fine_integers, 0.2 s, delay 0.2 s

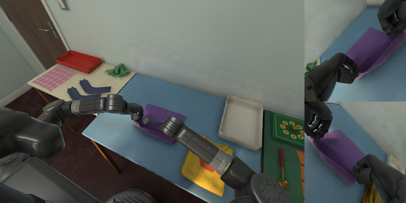R 467 -85 73, -10 0 -100, 98 20 -10, 0, tips 16 49 121, 21 54 125, 4 49 123, -12 49 122, -27 51 109. L 466 102 72, -10 0 -99, -98 20 10, 0, tips 16 -46 122, 21 -54 125, 4 -57 125, -13 -52 122, -27 -53 110. Base. Camera 117 -206 725, 58 34 -74, 45 -89 -5
46676,-8487,7254,-19400,-23712,952,0,1580,4897,12129,2131,5370,12511,380,4919,12297,-1231,4901,12157,-2726,5084,10946,46567,10182,7175,19420,-23679,-1002,0,1583,-4582,12160,2095,-5427,12460,379,-5655,12475,-1280,-5167,12169,-2740,-5335,10957,0,0,0

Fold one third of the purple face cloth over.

49254,-8450,7117,-19044,-23332,1547,0,1775,5991,11565,2058,4312,12074,396,4795,12232,-1231,4801,12157,-2717,5080,10947,49164,10175,7015,19086,-23305,-1598,0,1752,-5805,11591,2031,-4578,12050,423,-5111,12251,-1281,-5160,12170,-2733,-5331,10958,-11,4,0
